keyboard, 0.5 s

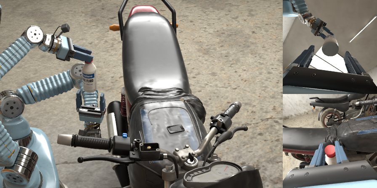R -188 931 1545, 87 46 20, 22 0 -98, 31. L -190 1118 1545, 0 -100 1, 98 0 -19, 87. Camera 1961, 1 58 81, 100 -1 0

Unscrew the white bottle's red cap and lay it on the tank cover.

R> x29 L> r50 w1 q5 x16
